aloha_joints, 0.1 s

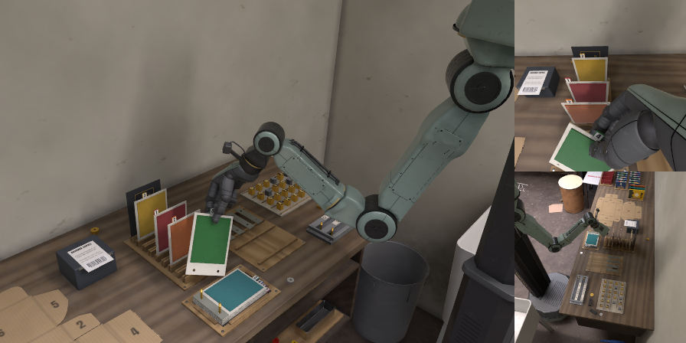R joints -41 16 113 2 -98 62, 471 413 196, -25 52 -82, 93 -9 -35, 0, tips 19 46 149, 30 65 150, 8 65 150, -14 52 67. Torso joints 756. Base. Camera -426 928 899, 71 -52 -48, -57 -82 3
[-0.719, 0.278, 1.966, 0.034, -1.715, 1.086, 0.00, 0.019, 0.046, 0.149, 0.030, 0.065, 0.150, 0.008, 0.065, 0.150, -0.014, 0.052, 0.067, 0.756, 0.000, 0.000, 0.000]

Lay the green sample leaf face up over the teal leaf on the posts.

[-0.678, 0.237, 1.985, 0.121, -1.722, 1.200, 0.00, 0.022, 0.066, 0.142, 0.029, 0.056, 0.147, 0.007, 0.058, 0.146, -0.014, 0.052, 0.067, 0.756, 0.000, 0.000, 0.000]
